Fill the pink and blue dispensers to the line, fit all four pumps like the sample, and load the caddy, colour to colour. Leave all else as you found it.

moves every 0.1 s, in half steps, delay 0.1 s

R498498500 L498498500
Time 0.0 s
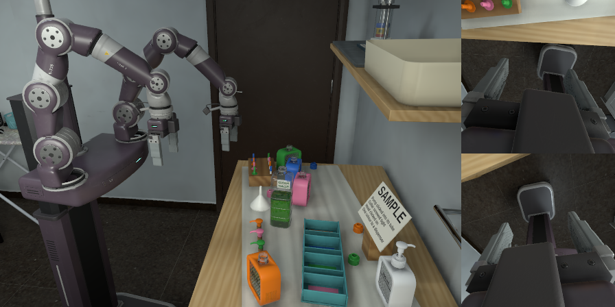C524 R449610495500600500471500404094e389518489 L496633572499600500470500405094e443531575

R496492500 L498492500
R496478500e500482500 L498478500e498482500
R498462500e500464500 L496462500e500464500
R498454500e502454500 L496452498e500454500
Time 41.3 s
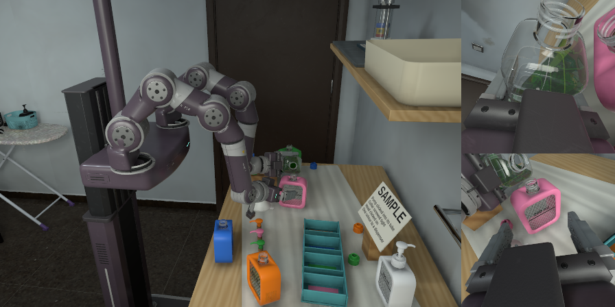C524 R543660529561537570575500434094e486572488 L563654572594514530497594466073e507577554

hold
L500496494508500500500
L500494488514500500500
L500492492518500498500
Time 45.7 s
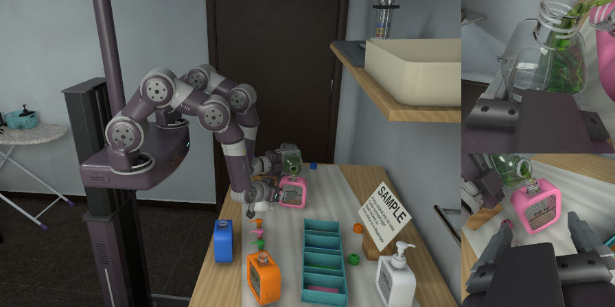C524 R543660529562537570575500434094e486572488 L564650572594503533498600495073e507579554

hold
hold
hold
L498496498
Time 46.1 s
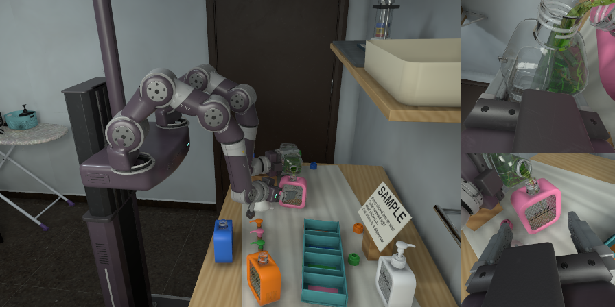C524 R543660529562537570575500434094e486572488 L563650572594502533499600495073e507580554

hold
hold
hold
hold
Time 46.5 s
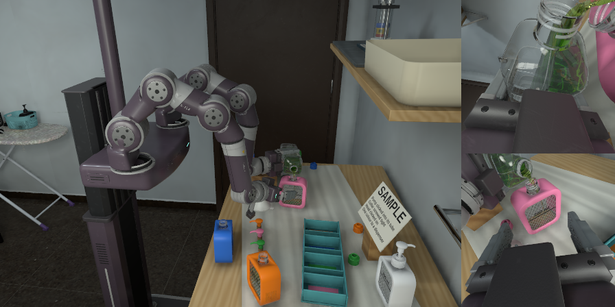C524 R543660529562537570575500434094e486572488 L563650572594502533499600495073e507580554

hold
hold
L498494500502500500500
L498494500504500500500
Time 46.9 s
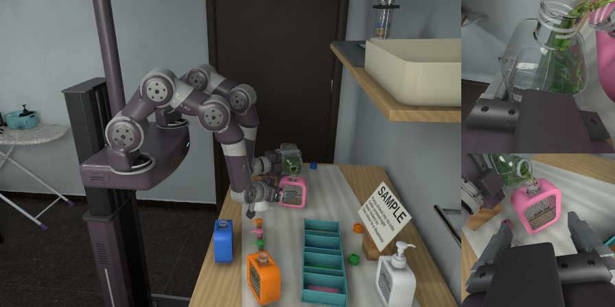C524 R543660529562537570575500434094e486572488 L563650572594502533499600495073e507580554

hold
L496496500504500500500
L496494500
hold
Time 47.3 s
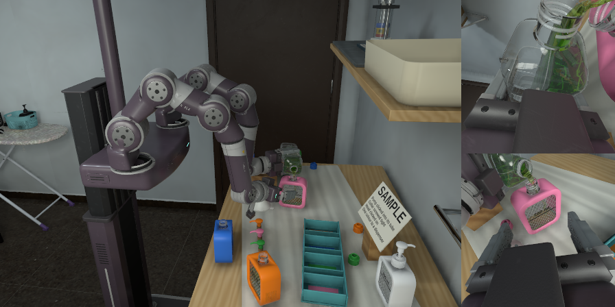C524 R543660529562537570575500434094e486572488 L563650572594502533499600497073e507579554

hold
L498496500502500498500
hold
hold
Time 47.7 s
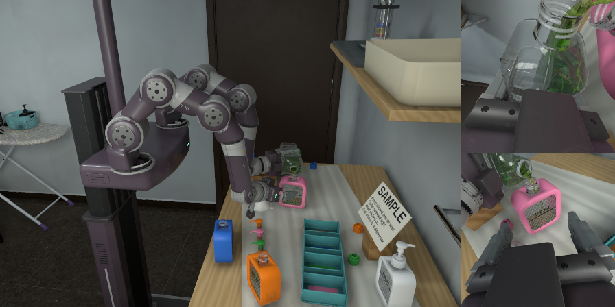C524 R543659529562537570575500434094e486572488 L563649572594502533499600498073e507580554

L498494500502500500500
hold
hold
hold
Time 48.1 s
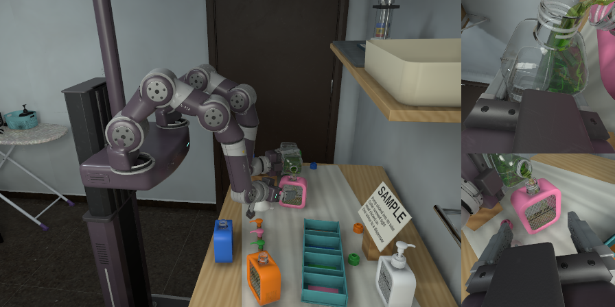C524 R543660529562537570575500434094e486572488 L563649572594501533499600498072e507579554

hold
L498494500502500500500
hold
hold
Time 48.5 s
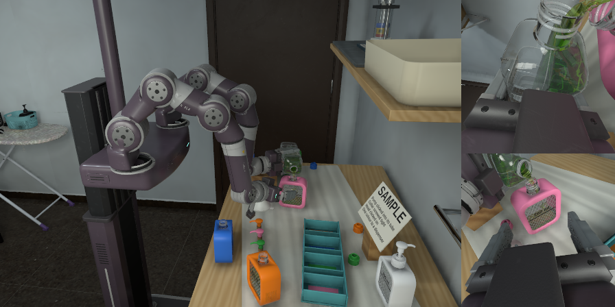C524 R543660529562537570575500434094e486572488 L563649572594501533499600499072e507579554

L496496500502500498500
hold
L498496500502500500500
hold
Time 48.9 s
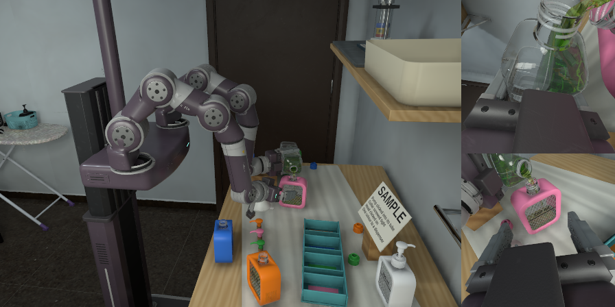C524 R543660529562537570575500434094e486572488 L563649572594500533500600499072e507580554

L498494500502500500500
hold
L496496498
hold
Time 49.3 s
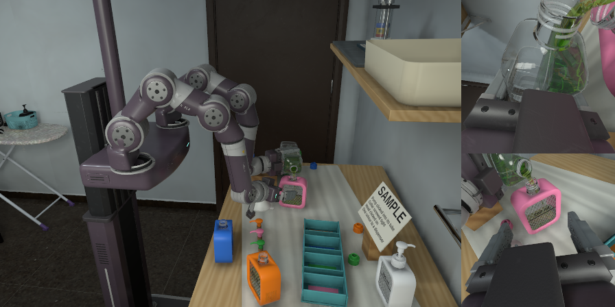C524 R543660529562537570575500434094e486572488 L563649572594501533499600500072e507579554

hold
hold
hold
L498496498
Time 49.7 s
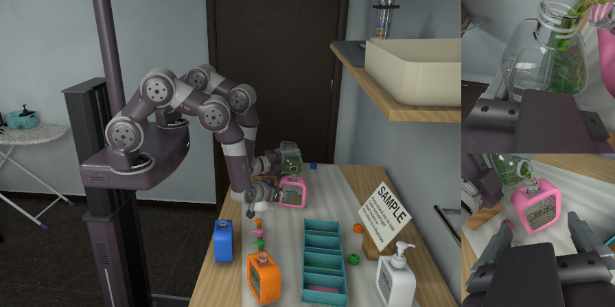C524 R543660529562537570575500434094e486572488 L563649572594501533499600500072e507579554

hold
hold
hold
hold
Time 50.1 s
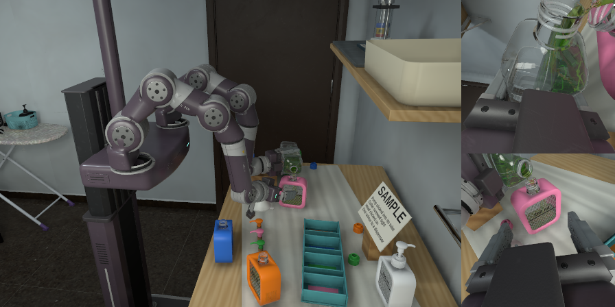C524 R543660529562537570575500434094e486572488 L563649572594501533499600500072e507579553

hold
hold
L498494500502500500500
L498492502504500500500
